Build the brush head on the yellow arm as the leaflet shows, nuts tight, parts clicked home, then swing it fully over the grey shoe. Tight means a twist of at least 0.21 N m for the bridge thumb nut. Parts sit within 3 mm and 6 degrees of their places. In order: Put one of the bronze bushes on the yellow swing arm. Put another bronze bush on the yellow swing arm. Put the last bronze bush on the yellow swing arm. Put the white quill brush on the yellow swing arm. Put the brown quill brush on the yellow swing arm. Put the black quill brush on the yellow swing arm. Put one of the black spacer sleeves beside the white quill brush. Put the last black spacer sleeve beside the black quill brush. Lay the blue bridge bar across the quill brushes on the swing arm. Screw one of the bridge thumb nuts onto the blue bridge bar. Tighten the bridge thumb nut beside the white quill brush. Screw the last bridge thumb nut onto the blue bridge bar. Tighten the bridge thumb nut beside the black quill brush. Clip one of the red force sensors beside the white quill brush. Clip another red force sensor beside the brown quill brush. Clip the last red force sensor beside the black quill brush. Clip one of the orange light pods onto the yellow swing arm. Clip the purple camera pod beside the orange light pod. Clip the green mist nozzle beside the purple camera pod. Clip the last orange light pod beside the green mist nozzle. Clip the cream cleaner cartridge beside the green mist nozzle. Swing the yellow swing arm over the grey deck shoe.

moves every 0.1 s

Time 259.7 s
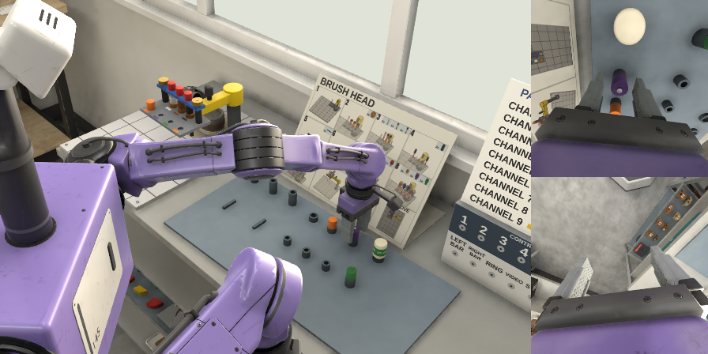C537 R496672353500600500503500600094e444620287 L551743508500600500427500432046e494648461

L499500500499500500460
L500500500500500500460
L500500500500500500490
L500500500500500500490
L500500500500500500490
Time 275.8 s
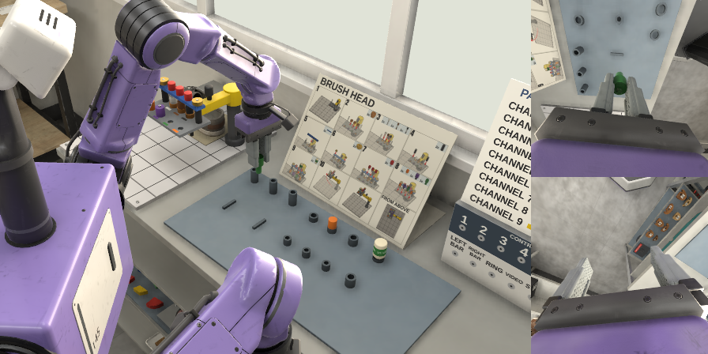C537 R496672353500600500503500600094e444620287 L494699522501600500423500436021e453595466

L450478545e506502500
L451478545501499501500e508504505
L451478545e505503512
L450480545501499501500e504504518
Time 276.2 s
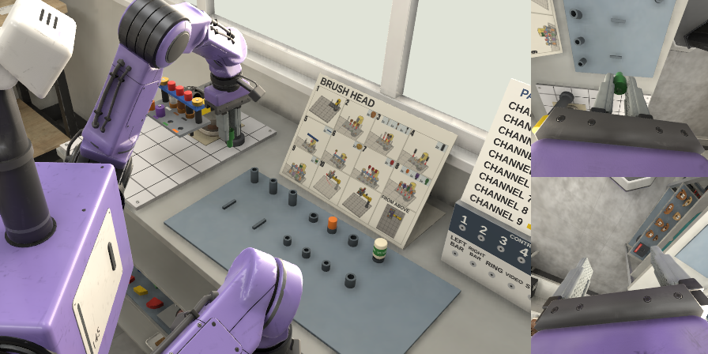C537 R496672353500600500503500600094e444620287 L475690539501600500424500435021e455596468

L450481546e502503524
L449484546e499503530
L449488547500499501500e501507535
L448494547e498508539
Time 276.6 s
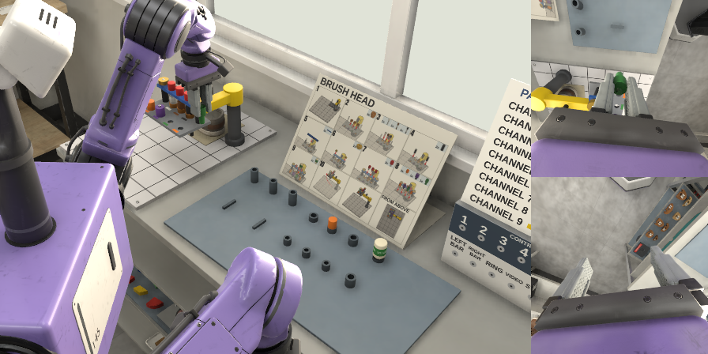C537 R496672353500600500503500600094e444620287 L457684555501600499424500434021e454597478

L449503546501499501500e495511543
L452512544e497515544
L461521536501499500500e499517540
L471527527
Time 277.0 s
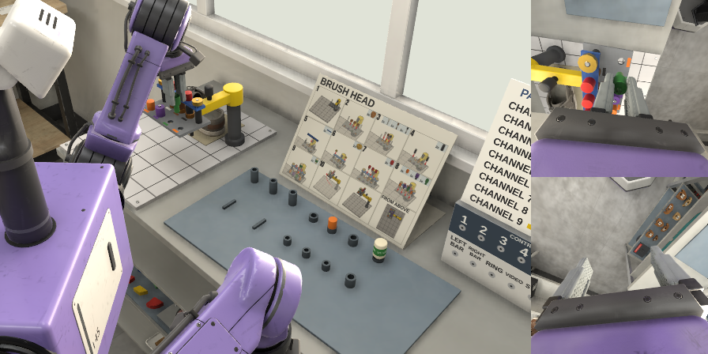C537 R496672353500600500503500600094e444620287 L441687570501600499425500434021e453602493

L483527516501499501500
L491522508
L497512502
L499505500
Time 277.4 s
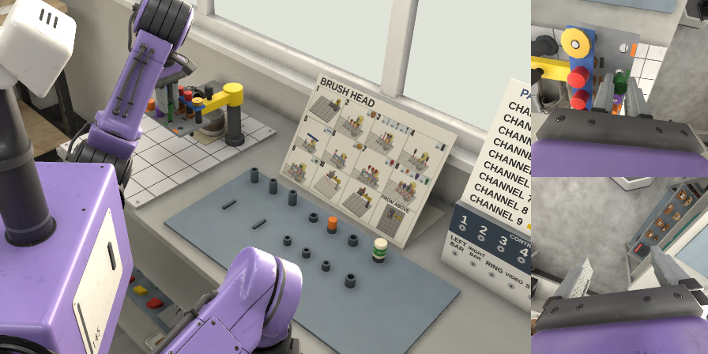C537 R496672353500600500503500600094e444620287 L436695574500600500426500433021e452605500

hold
hold
hold
L500501500
L500503500
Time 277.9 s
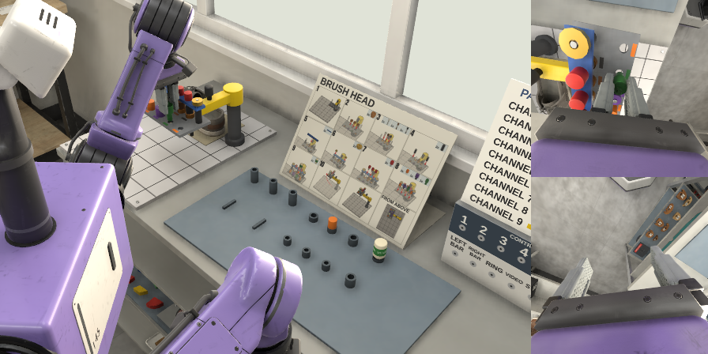C537 R496672353500600500503500600094e444620287 L436696574500600500426500433021e453605500

L500505500
L500506500
L500507501
L500507500
